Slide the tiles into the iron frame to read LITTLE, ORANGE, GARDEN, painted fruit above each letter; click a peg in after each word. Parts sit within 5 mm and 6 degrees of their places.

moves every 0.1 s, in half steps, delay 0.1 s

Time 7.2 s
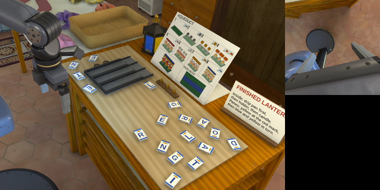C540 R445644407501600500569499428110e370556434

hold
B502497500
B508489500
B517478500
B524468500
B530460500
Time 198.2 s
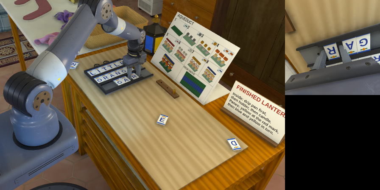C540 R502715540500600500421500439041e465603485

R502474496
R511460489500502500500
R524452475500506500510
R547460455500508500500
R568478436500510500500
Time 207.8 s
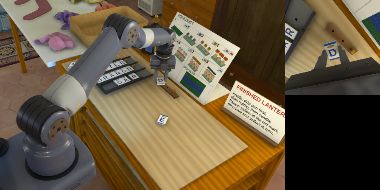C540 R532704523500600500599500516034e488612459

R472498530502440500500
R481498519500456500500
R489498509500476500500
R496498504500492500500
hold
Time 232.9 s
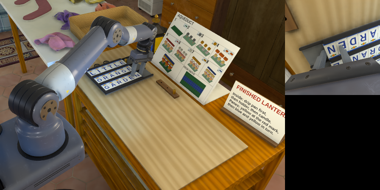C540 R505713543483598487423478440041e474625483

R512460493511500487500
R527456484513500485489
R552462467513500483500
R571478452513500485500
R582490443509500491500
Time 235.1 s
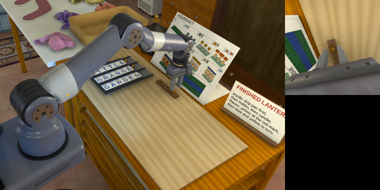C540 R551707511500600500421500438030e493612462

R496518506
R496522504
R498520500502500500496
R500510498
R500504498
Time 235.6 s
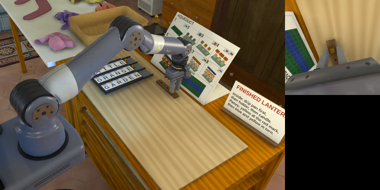C540 R551711512500600500421500438026e493615463

hold
R498500498500500500474
hold
hold
hold
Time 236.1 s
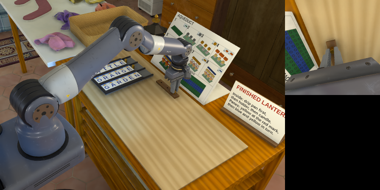C540 R551712512500600500421500438012e493615463

R500498500
hold
hold
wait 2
R500484498
R498468498
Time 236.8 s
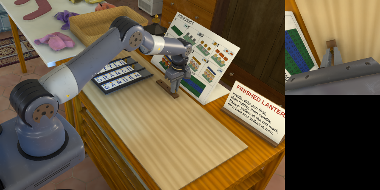C540 R551712512500600500421500438010e493615463

R492454503
R481450515
R460458534
R439470550
R426484561
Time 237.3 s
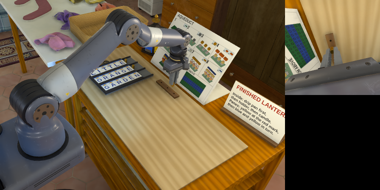C540 R546702516500600500421500438010e489609464

R424494563
R422500563500502500500
R424498563
R426500563
R428504560
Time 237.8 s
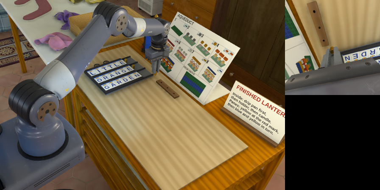C540 R526700534500600500421500439010e478607473

R441510546
R458514533
R475516520
R487516509
R496510502
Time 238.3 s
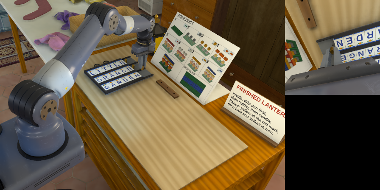C540 R511703547500600500421500439010e471611480

hold
R500500498
hold
hold
hold
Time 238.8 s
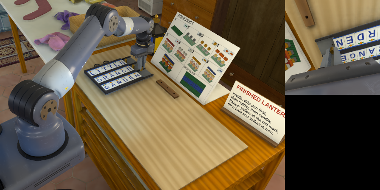C540 R511705547500600500421500439010e471613480

R500510496
R500520496
R500522498
R500516498
R498510498
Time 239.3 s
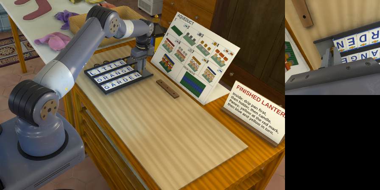C540 R511709547500600500421500439009e472615481

R498508498
R500508498
R500510496
R498516496
R498520494
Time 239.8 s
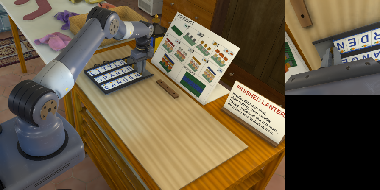C540 R511711547500600501421500439009e472616481

R496526494
R496530494
R497534492
R497538492
R497534492
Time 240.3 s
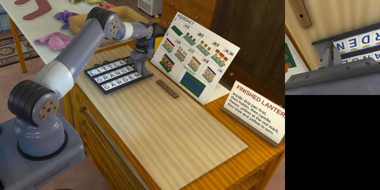C540 R511712547501600502421502439010e472616481

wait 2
R497524492
R496516494
R498506496
R498498496
R498496496
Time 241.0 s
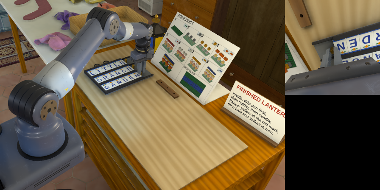C540 R511712547501600501421501439010e472616481

hold
hold
R498496496498500500513
hold
hold
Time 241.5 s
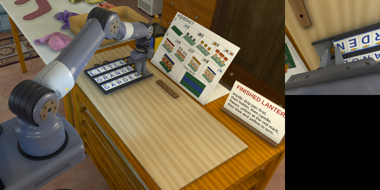C540 R511712547500600500421500439020e472616482

hold
R500492498
R500478498
R500460498
R500446498
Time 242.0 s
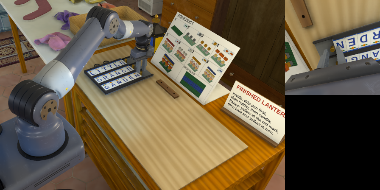C540 R511709547500600500421500439023e472615481

R498426498502500500540
R498408496500500500540
R496406494500500500540
R492420494500500502540
R489442489500500502534
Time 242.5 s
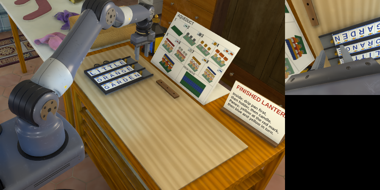C540 R510687547500600500421500439050e469605477

R483474485500500500500
R483492485
R491498491
R496498496
hold
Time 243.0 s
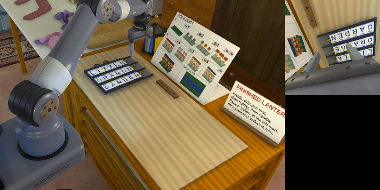C540 R507682544500600500421500439080e467598474

hold
hold
hold
hold
hold
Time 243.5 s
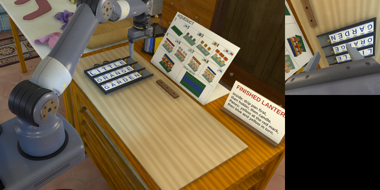C540 R507682544500600500421500439080e466598474

hold
hold
hold
hold
hold
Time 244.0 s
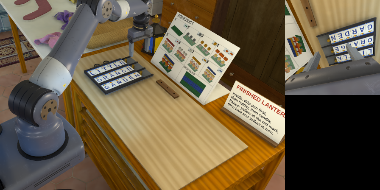C540 R507682544500600500421500439080e466598474

done
